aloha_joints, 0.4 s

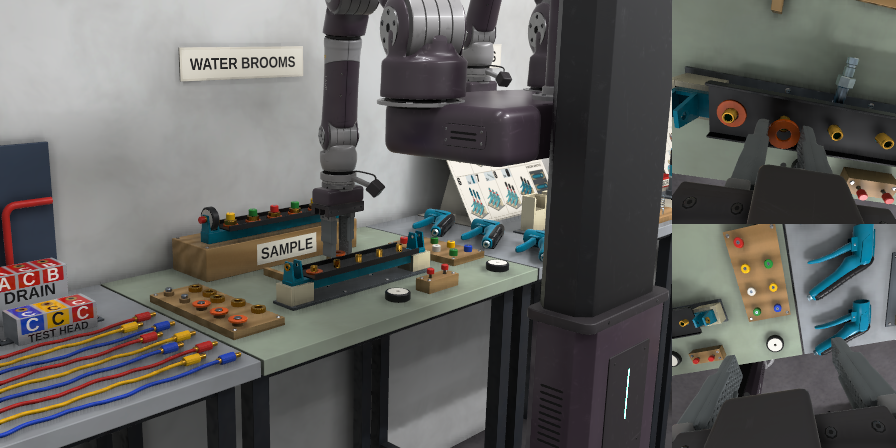R joints 28 26 23 107 0 25 -28, 377 -357 1076, 0 0 -100, 0 -100 0, 94. L joints -23 49 40 84 -3 6 25, 382 55 890, 1 0 -100, 0 -100 0, 32. Torso joints 885. Base. Camera -739 1107 1298, 71 -66 -23, -68 -73 0
[-0.396, 0.863, 0.694, 1.468, -0.050, 0.110, 0.443, 0.34, 0.487, 0.447, 0.397, 1.859, -0.001, 0.439, -0.486, 1.00, 0.885, 0.000, 0.000, 0.000]

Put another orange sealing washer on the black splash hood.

[-0.398, 0.870, 0.694, 1.463, -0.046, 0.106, 0.440, 0.23, 0.488, 0.447, 0.397, 1.859, 0.000, 0.439, -0.487, 1.00, 0.885, 0.000, 0.000, 0.000]
